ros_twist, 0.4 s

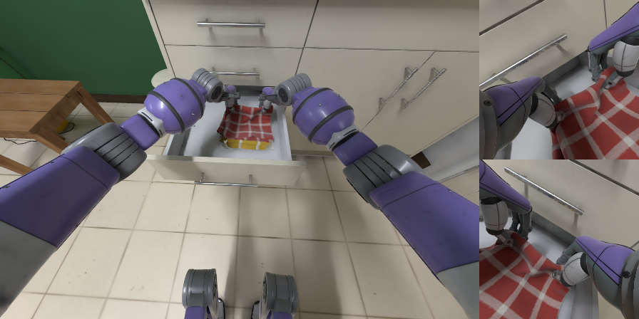R 767 -64 544, 10 17 -98, 98 13 12, 0, tips 18 43 122, 21 58 126, 4 57 124, -12 55 120. L 768 57 545, 8 -16 -98, -99 13 -11, 0, tips 16 -43 122, 23 -58 125, 5 -57 124, -13 -55 120. Base. Head 3 57. Camera 241 4 988, 54 3 -84, 5 -100 0

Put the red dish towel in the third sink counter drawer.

right_twist: {linear: {x: 0.008, y: 0.000, z: -0.017}, angular: {x: 0.00, y: -0.03, z: 0.00}}
right_gripper: {position: 0.000}
right_thumb: {thumb_x: -0.008, thumb_y: -0.066, thumb_z: 0.029}
right_index: {index_x: 0.003, index_y: 0.041, index_z: 0.016}
right_middle: {middle_x: -0.001, middle_y: 0.020, middle_z: 0.008}
right_ring: {ring_x: 0.000, ring_y: 0.013, ring_z: 0.003}
left_twist: {linear: {x: 0.007, y: 0.000, z: -0.018}, angular: {x: -0.02, y: -0.03, z: 0.00}}
left_gripper: {position: 0.000}
left_thumb: {thumb_x: -0.007, thumb_y: 0.064, thumb_z: 0.029}
left_index: {index_x: 0.001, index_y: -0.037, index_z: 0.014}
left_middle: {middle_x: 0.000, middle_y: -0.021, middle_z: 0.008}
left_ring: {ring_x: -0.001, ring_y: -0.016, ring_z: 0.004}
cmd_vel: {linear: {x: 0.000, y: 0.000}, angular: {z: 0.000}}
head: {pan: 0.00, tilt: 0.00}
